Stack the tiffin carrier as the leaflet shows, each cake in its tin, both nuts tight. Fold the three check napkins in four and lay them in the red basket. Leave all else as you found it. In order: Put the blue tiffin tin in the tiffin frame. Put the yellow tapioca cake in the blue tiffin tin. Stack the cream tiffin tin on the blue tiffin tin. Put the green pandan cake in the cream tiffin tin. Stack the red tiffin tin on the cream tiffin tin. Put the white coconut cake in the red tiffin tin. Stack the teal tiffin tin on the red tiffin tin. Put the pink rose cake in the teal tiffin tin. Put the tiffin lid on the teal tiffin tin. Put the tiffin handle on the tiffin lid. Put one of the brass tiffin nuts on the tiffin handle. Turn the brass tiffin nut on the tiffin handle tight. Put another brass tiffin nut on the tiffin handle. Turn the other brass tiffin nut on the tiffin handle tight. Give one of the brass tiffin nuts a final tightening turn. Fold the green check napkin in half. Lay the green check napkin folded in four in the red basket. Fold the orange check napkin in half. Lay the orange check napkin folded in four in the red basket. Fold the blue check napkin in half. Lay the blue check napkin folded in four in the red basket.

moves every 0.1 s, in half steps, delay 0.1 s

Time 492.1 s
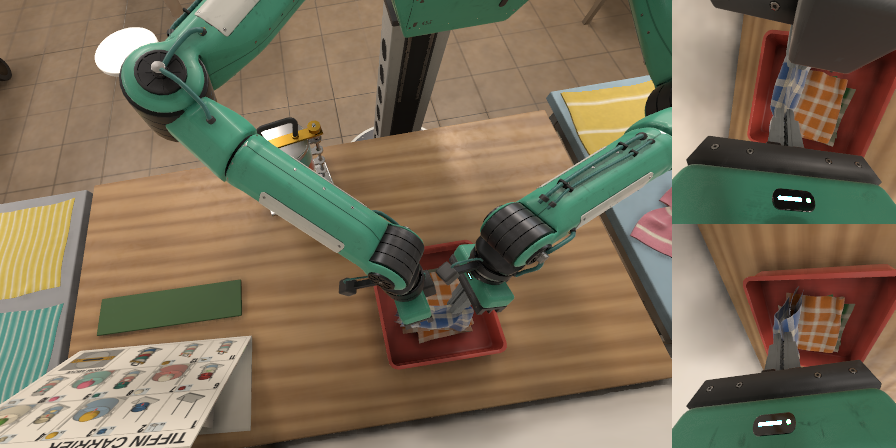C569 R527658264529592472480534592003e439578328 L545659267481591462481534592002e635604337

R495526540 L499526540
R494530536 L498530536
R494532534e498510502 L498532534
R496534534 L498534532
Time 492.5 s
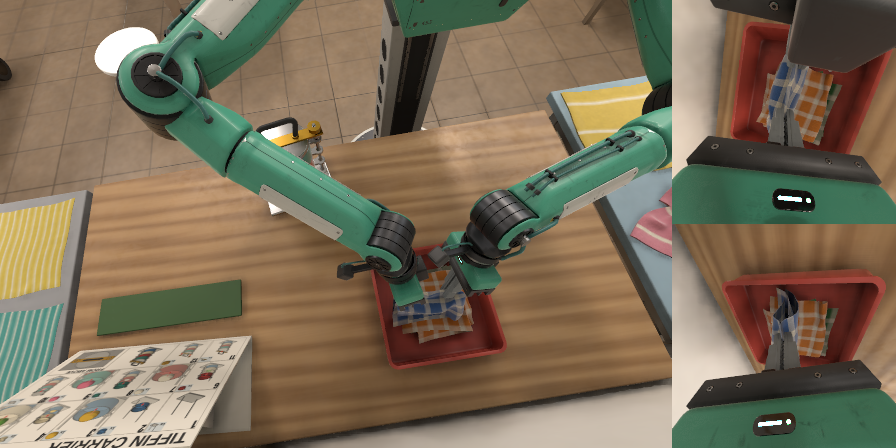C569 R526664271529592472480534592003e436580330 L544665274481591462481534592002e637608339

R496534534 L498534532
R496534534 L498534532
R496534532 L498534532
R496534532 L498534532
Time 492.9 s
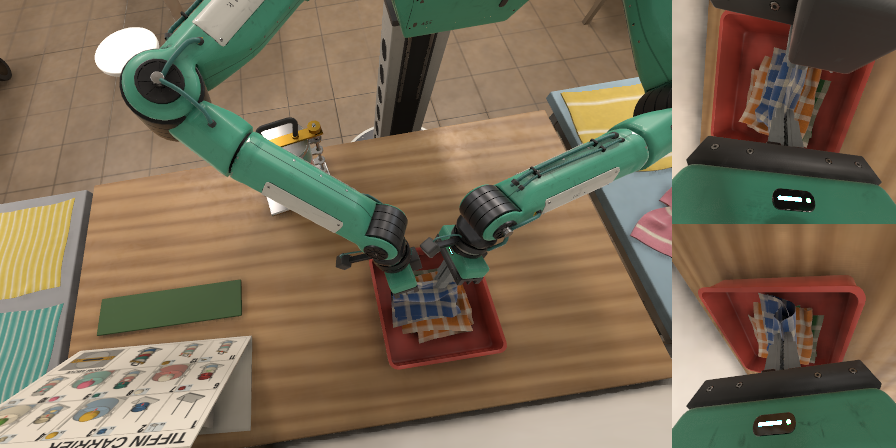C569 R525672277528592472480534592003e435583331 L543673280481591462481534592002e638613341

R496534532 L498534532
R496530530 L498530530e500514508
R496526526 L498526524e500510506
R496516518 L500518518
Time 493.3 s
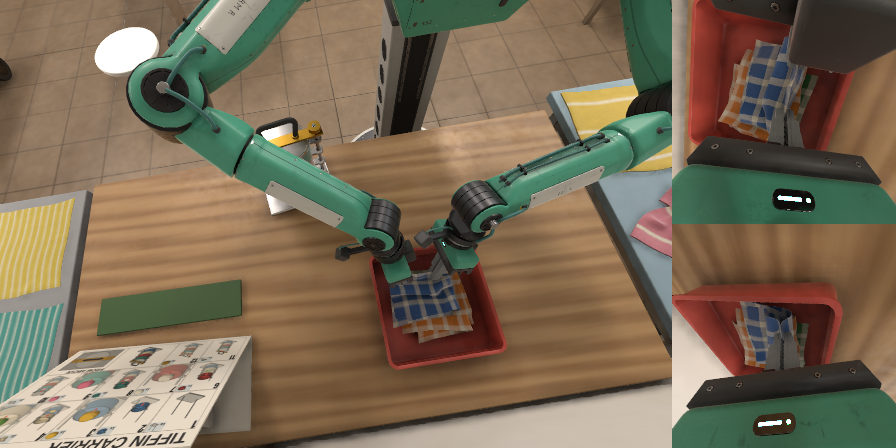C569 R525679283528592472480534592003e434587332 L542680286481591462481534592002e638616343

R498512514 L500512514
hold
hold
hold
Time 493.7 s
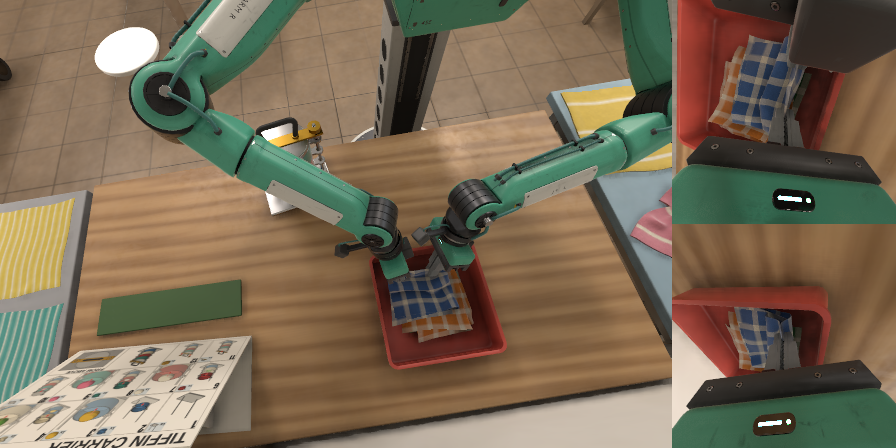C569 R524680284528592472480534592003e433588333 L542681287481591462480534592002e638618344

R500496504 L502496504
R500496508 L502496506
R498496512 L502496510
R498496514 L500496514
R498494514e498492500 L500496516
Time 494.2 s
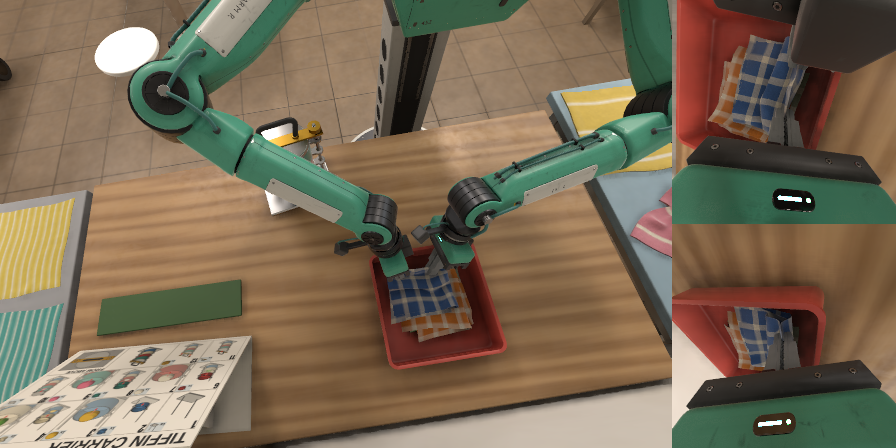C569 R524680286528592472480534592003e432588334 L542681288481591462481534592002e639618344

R498494512 L502496514
R500496510 L502496510
R500498508 L502498508
hold
